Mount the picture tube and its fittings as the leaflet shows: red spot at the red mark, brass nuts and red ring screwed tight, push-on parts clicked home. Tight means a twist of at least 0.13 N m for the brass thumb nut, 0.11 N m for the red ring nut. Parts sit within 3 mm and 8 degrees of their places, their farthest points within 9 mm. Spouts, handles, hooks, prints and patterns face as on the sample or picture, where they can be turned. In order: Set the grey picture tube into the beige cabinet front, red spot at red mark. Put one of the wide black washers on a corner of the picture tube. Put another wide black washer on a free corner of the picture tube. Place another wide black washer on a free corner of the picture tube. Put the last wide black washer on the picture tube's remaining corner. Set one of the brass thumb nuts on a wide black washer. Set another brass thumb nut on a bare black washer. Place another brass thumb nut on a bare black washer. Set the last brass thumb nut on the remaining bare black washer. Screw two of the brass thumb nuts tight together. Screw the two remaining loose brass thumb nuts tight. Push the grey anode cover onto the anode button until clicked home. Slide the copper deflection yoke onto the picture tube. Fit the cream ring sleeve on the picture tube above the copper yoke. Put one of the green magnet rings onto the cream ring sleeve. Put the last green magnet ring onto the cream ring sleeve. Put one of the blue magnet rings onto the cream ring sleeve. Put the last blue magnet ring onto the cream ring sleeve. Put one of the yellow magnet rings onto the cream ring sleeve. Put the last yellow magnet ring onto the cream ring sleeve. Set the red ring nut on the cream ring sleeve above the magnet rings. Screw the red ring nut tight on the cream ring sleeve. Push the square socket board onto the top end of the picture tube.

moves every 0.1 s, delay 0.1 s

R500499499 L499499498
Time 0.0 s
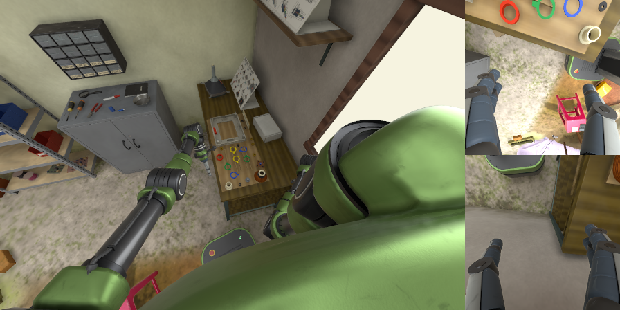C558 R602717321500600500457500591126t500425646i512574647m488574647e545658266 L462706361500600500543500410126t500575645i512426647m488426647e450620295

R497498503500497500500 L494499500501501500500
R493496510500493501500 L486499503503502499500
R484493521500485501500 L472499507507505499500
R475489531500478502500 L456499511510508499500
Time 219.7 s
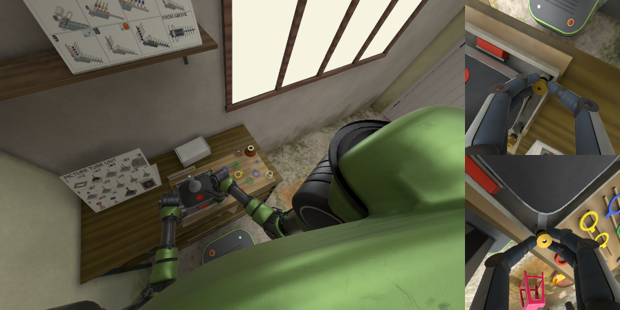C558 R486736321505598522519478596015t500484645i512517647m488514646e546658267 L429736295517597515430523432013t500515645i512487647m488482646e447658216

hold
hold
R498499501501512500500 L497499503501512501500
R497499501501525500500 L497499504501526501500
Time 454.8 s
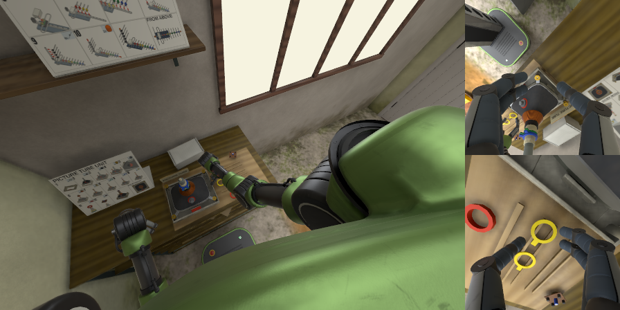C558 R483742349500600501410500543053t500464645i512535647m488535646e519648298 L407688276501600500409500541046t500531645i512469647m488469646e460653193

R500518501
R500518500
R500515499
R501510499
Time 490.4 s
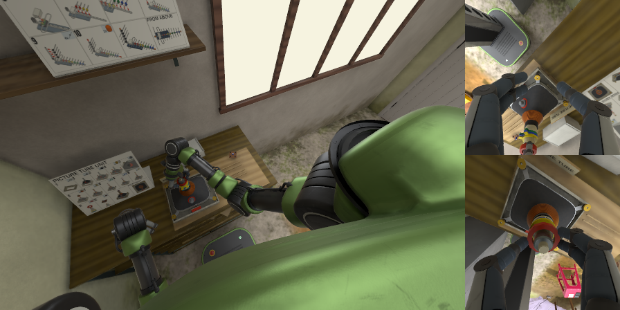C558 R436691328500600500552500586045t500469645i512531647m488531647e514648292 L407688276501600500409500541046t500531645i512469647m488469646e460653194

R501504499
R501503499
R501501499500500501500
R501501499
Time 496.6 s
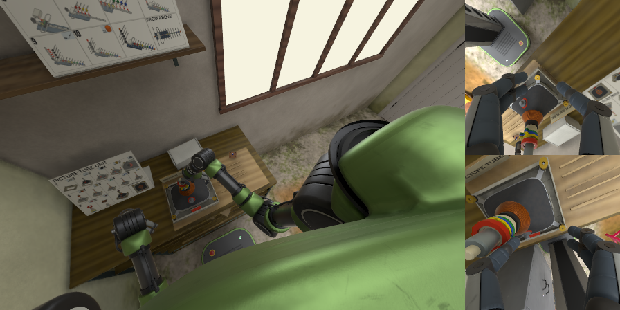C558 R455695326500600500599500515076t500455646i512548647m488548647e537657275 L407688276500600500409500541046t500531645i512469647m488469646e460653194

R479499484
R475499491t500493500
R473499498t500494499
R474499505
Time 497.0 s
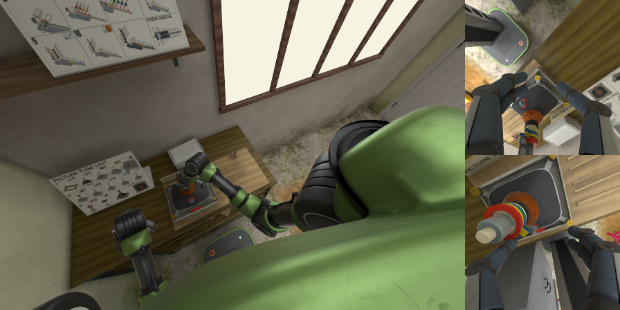C558 R448695322500600500599500516082t500449646i512548647m488548647e534656277 L407688277501600500409500541046t500531645i512469647m488469646e460653194

R477499511
R482499516
R487499519t500501500
R493499522t500503501
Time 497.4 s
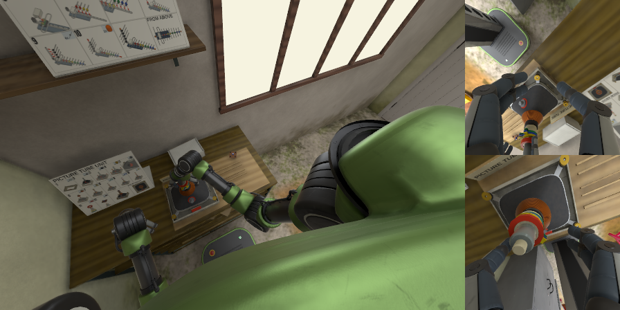C558 R441695327500600500599500516084t500447645i512548647m488548647e528655281 L407688276501600500409500541046t500531645i512469647m488469646e460653194

R499499524
R506500524t500503501
R511499522t500503500
R518500518
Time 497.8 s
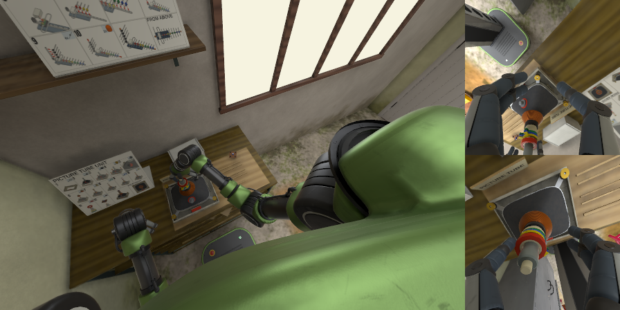C558 R441695333500600500599500516082t500449646i512548647m488548647e526654284 L407688276501600500409500541046t500531645i512469647m488469646e460653194

R522499513
R526500507t500503500
R527499500t500504500
R526499493
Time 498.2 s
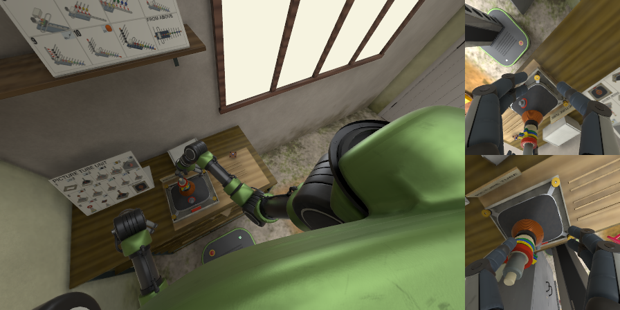C558 R449695338500600500599500515080t500451645i512548647m488548647e529655283 L407688276501600500409501541046t500531645i512469647m488469646e460653193

R524499487
R520499481
R515499477
R508500474t500498500
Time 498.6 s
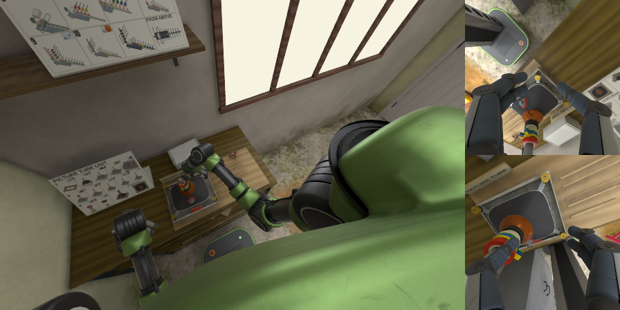C558 R455695334500600500599500515077t500454645i512548647m488548647e533656280 L407688276501600500409500541046t500531645i512469647m488469646e460653193

R502500474t500497500
R496500475
R490500476t500496500
R484499480t500495500
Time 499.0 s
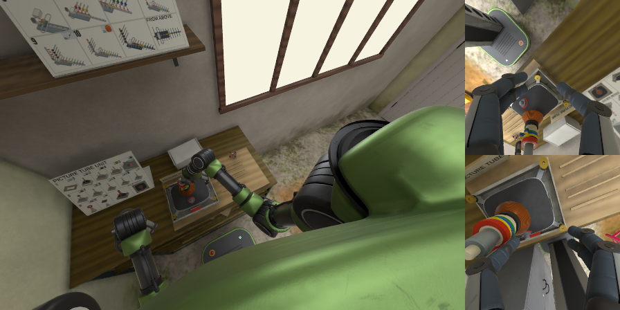C558 R455695327500600500599500515076t500455646i512548647m488548647e537657276 L407688276501600500409500541046t500531645i512469647m488469646e460653194

R479499484t500494500
R475499491t500493500
R474499498t500494499
R475499505
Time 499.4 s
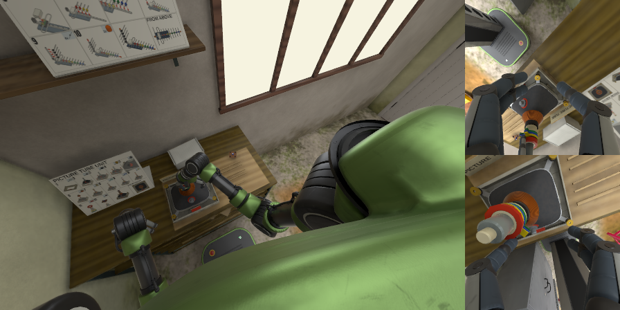C558 R448695322500600500599500516082t500449646i512548647m488548647e534656277 L407688276501600500409500541046t500531645i512469647m488469646e460653194

R478499511
R482499516
R486499519t500501500
R492499522t500502501
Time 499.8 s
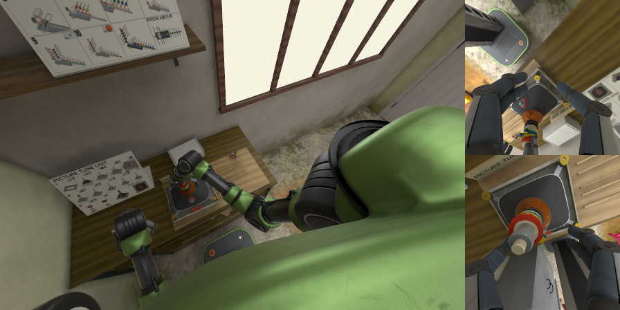C558 R442695326500600500599500516084t500447645i512548647m488548647e530655279 L407688276501600500409500541046t500531645i512469647m488469646e460653194

R499499524t500503501
R506500524
R512499522t500502500
R517499518t500503500
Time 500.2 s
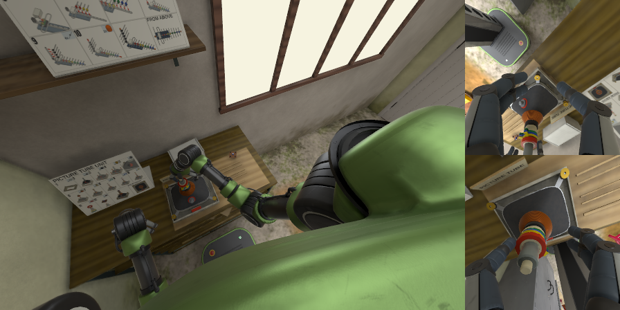C558 R441695333500600500599500516082t500448646i512548647m488548647e526654283 L407688276501600500409500541046t500531645i512469647m488469646e460653194

R522499513
R525500507t500504500
R527500501
R527499493t500504500
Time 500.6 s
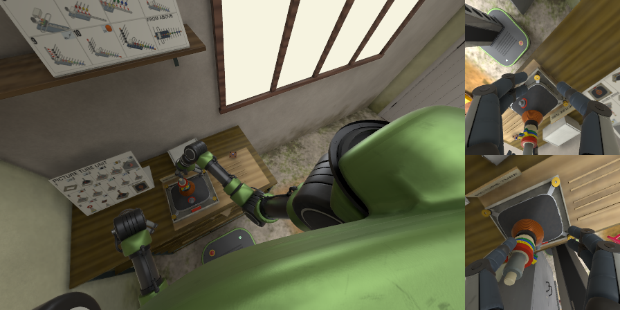C558 R449695338500600500599500515080t500451645i512548647m488548647e529655283 L407688276501600500409501541046t500531645i512469647m488469646e460653193

R525499487
R520499481
R515499477
R508500474t500498500
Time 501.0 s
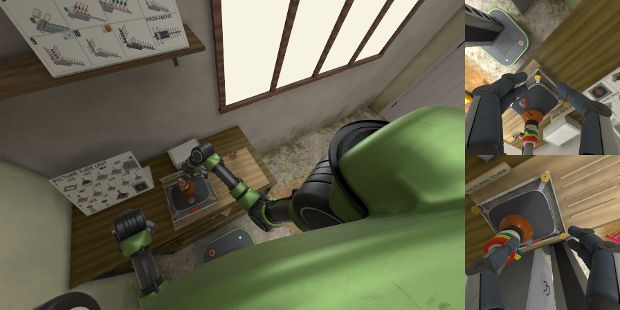C558 R455695334500600500599500515077t500454645i512548647m488548647e533656280 L407688276501600500409500541046t500531645i512469647m488469646e460653193

R502500474
R496500475t500497500
R490500477t500496500
R484499480t500495500
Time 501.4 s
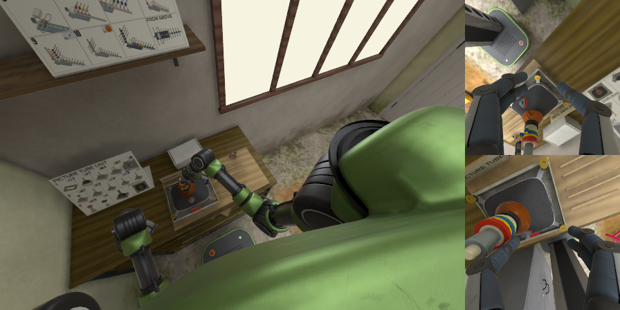C558 R455695326500600500599500515076t500455646i512548647m488548647e537657275 L407688276501600500409500541046t500531645i512469647m488469646e460653194

R479499484t500494500
R475499491t500494500
R475499498t500494499
R482499501t500496499
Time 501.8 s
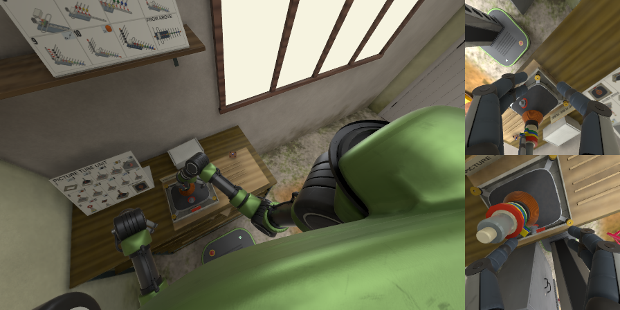C558 R448695322500600500599500516081t500450646i512548647m488548647e534656277 L407688277501600500409500541046t500531645i512469647m488469646e460653194

R490499501
hold
Rt500501500
Rt500503501
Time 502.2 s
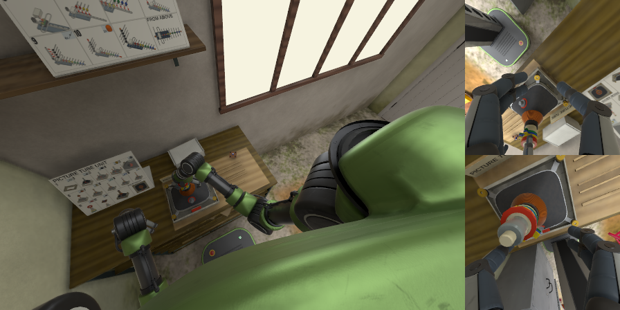C558 R445695322500600500599500516083t500448645i512548647m488548647e533656277 L407688276501600500409500541046t500531645i512469647m488469646e460653194

hold
R498500502
R491500507
R487500512t500501500
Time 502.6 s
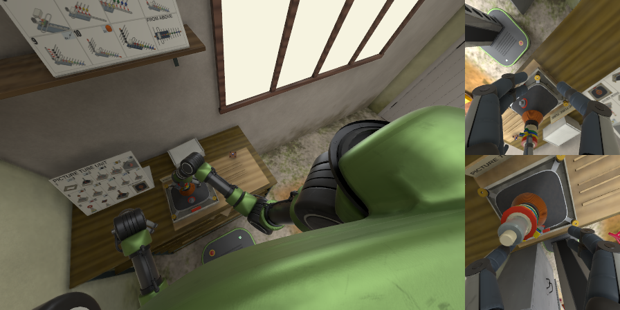C558 R445695323500600500599500516081t500450646i512548647m488548647e532656278 L407688276501600500409500541046t500531645i512469647m488469646e460653194

R486499518
R490499522t500502500
R496500524
R503500525
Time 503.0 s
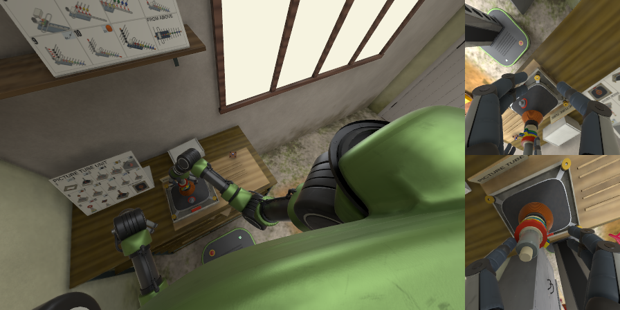C558 R441695329500600500599500516081t500449646i512548647m488548647e527654282 L407688276501600500409500541046t500531645i512469647m488469646e460653194

R510499523
R515499520t500503500
R520499515
R524499510
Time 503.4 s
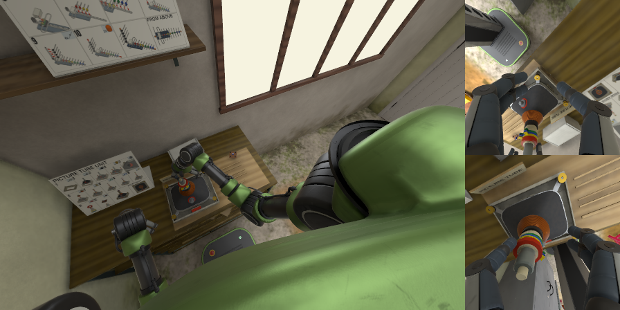C558 R444695336500600500599500515081t500450646i512548647m488548647e527654284 L407688276501600500409500541046t500531645i512469647m488469646e460653193

R526500504t500504500
R523500500
R516500497
hold
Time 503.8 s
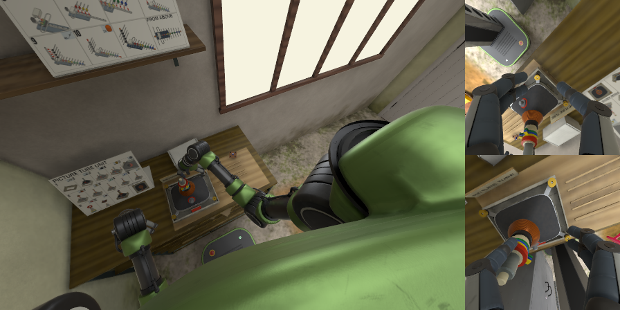C558 R450695338500600500599500515080t500451645i512548647m488548647e531655282 L407688276501600500409500541046t500531645i512469647m488469646e460653193

hold
hold
hold
R509499493
R516499487
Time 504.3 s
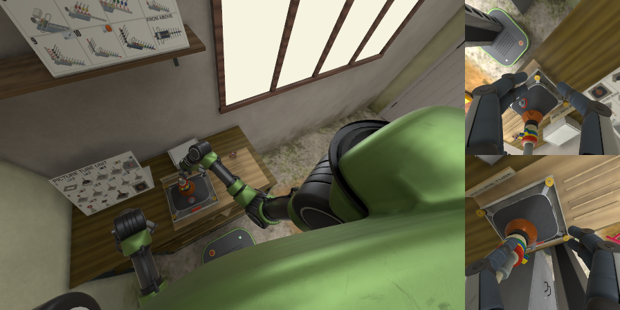C558 R451695338500600500599500515080t500451645i512548647m488548647e531655282 L407688276501600500409500541046t500531645i512469647m488469646e460653193

R519499480
R517500475
R510499473t500500499
R503499474t500498500
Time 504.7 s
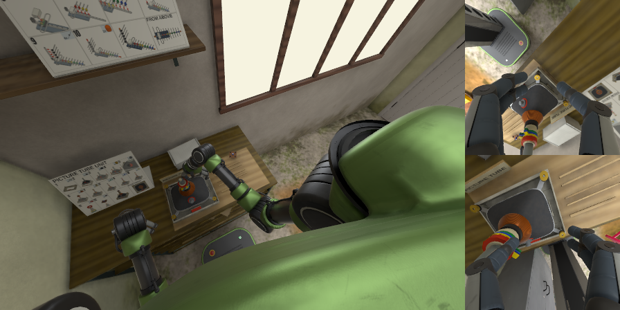C558 R456695333500600500599500515077t500454646i512548647m488548647e535656278 L407688276501600500409500541046t500531645i512469647m488469646e460653193

R496499476t500497500
R491500478
R492500484
hold
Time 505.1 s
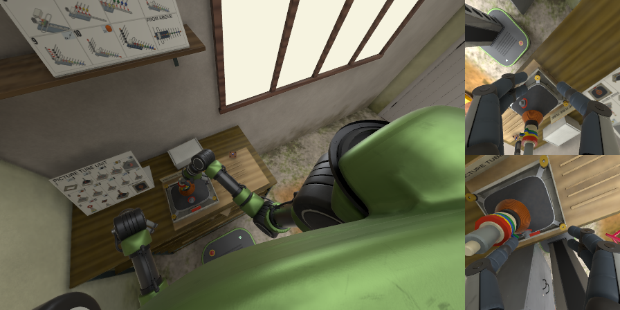C558 R455695326500600500599500515078t500453645i512548647m488548647e538657275 L407688276501600500409500541046t500531645i512469647m488469646e460653194

hold
hold
hold
hold
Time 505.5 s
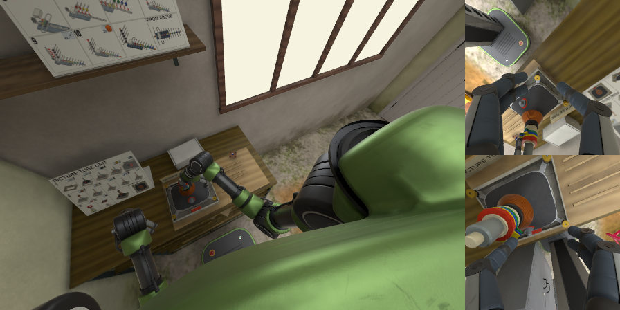C558 R454695324500600500599500516080t500451645i512548647m488548647e538657274 L407688276501600500409500541046t500531645i512469647m488469646e460653194

R498499498500496500500t500509500i500492500m500492500
R495499497500491500500t500502500i500499500m500499500
R490499498500484500500t500506500i500496500m500496500
R486499500500478500500t500505500i500495500m500495500
R483499503500475500500i500495500m500495500
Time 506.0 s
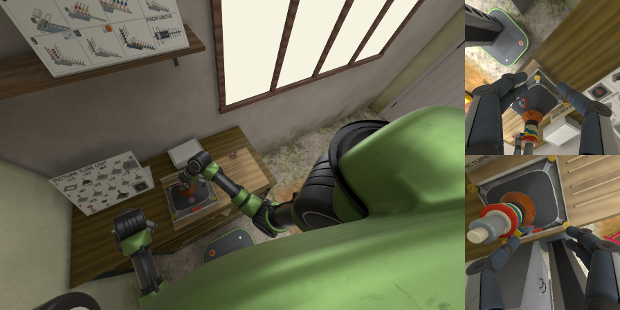C558 R452695323500600500597500523072t500455645i512545647m488544647e536657276 L407688276501600500409500541046t500531645i512469647m488469646e460653194

R482499505500474500500t500505500i500495500m500495500
R481499505500474500500t500501500i500499500m500499500
R481499505500473501500t500506499i500496499m500496499
R481499504500473501500t500501500i500497500m500497500
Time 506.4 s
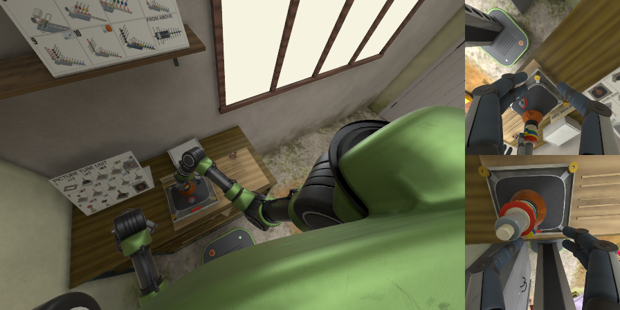C558 R447695325500600500587500549061t500461646i512539647m488539647e529655281 L407688276501600500409500541046t500531645i512469647m488469646e460653194

R482499505500473500500t500504500i500497500m500497500
R482499505500474500500t500498500i500499500m500499500
R482499505500475500500t500498500
R485501504499480500500
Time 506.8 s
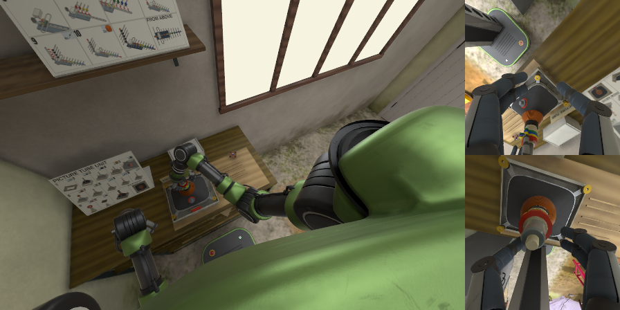C558 R441695326500600500568500573055t500464645i512536647m488536647e521652287 L407688276501600500409500541046t500531645i512469647m488469646e460653194

R490503502500486500500
R495503501500492500500
hold
hold
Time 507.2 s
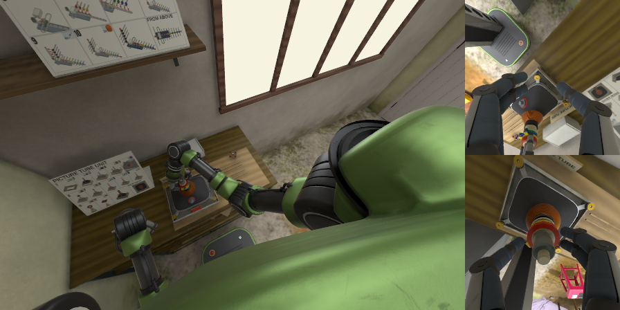C558 R436695327500600500553500585057t500462645i512536646m488536646e515649291 L407688276501600500409500541046t500531645i512469647m488469646e460653193

hold
hold
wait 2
R501500500t500505500i500495500m500495500
R502500500
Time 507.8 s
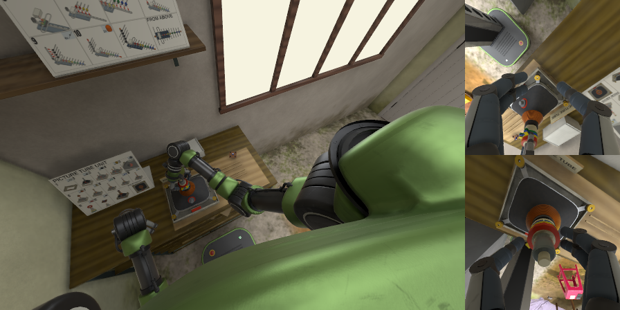C558 R436696328500600500553500585055t500463645i512535646m488535646e515649291 L407688276501600500409500541046t500531645i512469647m488469646e460653194

Rt500505500i500495500m500495500
R502500500t500505500i500495500m500495500
Rt500505500i500500501m500495500
R501500500500501500500t500501500i500499500m500500501
R501499500500509500500t500504499i500496499m500498499
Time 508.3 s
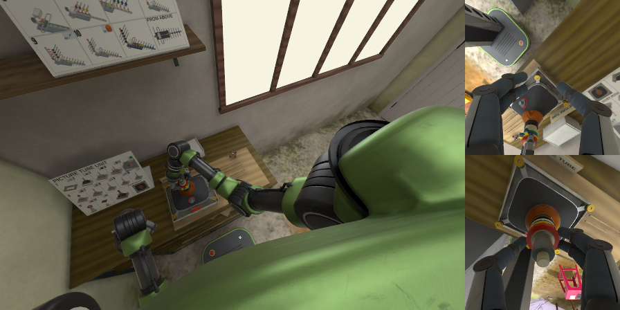C558 R436696328500600500553500585047t500468646i512532647m488530647e515649291 L407688276501600500409500541046t500531645i512469647m488469646e460653194

R501499500500519500500t500508498i500492498m500494498
R501499500500527500500t500512497i500491498m500491498
R501499500500529501500
R501499500500522501500
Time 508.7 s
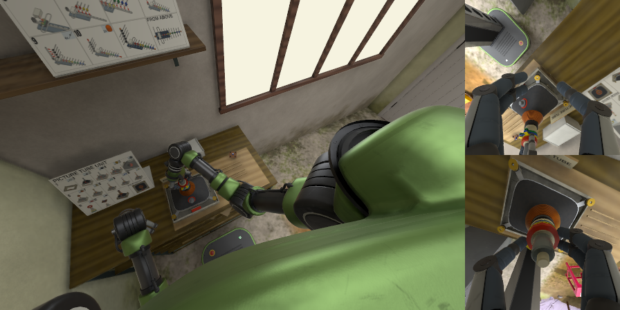C558 R436696328501600500565500576045t500468645i512530646m488530646e517650290 L407688276501600500409500541046t500531645i512469647m488469646e460653194

Rt500511498
hold
hold
hold
